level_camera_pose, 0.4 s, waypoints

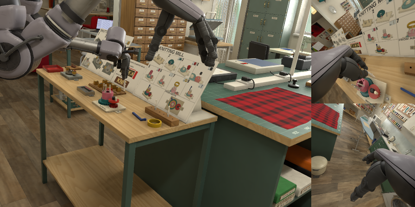R 58 107 596, 1 100 0, 99 -1 11, 96, tips 15 -12 123, 26 105 124, 5 106 125, -16 106 122, -40 102 103. L -108 338 1284, 2 99 12, -11 13 -99, 0, tips 15 -38 125, 21 -53 126, 5 -44 71, -11 -40 63, -27 -38 57. Base. Camera 496, 3 33 94, 100 -9 0
R514527399501600500599499511096t500500500i500500500m500500500r500500500l500500500 L473585571502599512489513401000t500500500i500500500m500500500r500500500l500500500 B500500500

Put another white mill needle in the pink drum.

R514527399500600500599500512096 L459584577495599512544513411000t500497500i499504499r500500501
